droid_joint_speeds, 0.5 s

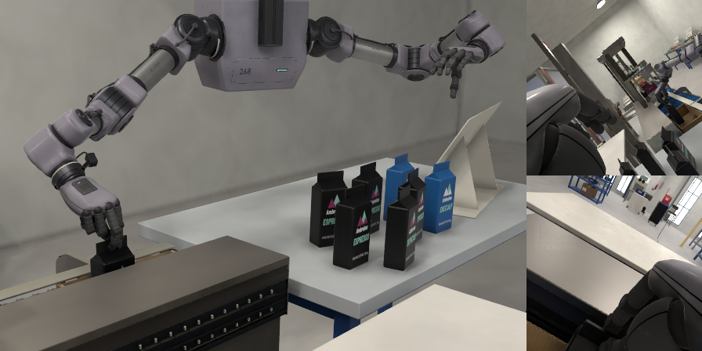R joints 35 51 51 82 -70 -49, 547 -621 895, 13 21 -97, 94 28 19, 0, tips 14 40 124, 21 52 126, 5 52 124, -12 43 56, -28 40 51. L joints 23 73 106 138 -72 -53, 451 332 1154, 15 -55 -82, -21 80 -57, 96, tips 15 12 123, 26 -106 124, 5 -106 125, -16 -106 122, -40 -102 103. Torso joints 427. Base. Camera 1784 -1059 1354, -82 51 -24, 52 85 3

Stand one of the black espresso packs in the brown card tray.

[-0.01, -0.01, -0.01, 0.01, 0.02, -0.02, 1.00, -0.009, -0.050, 0.034, 0.002, 0.031, 0.017, 0.000, 0.024, 0.014, 0.000, 0.000, 0.000, 0.000, 0.000, 0.000, 0.00, 0.01, 0.00, 0.01, 0.00, -0.01, 0.00, 0.000, 0.000, 0.000, 0.000, 0.000, 0.000, 0.000, 0.000, 0.000, 0.000, 0.000, 0.000, 0.000, 0.000, 0.000, 0.000, 0.000, 0.000, 0.000]
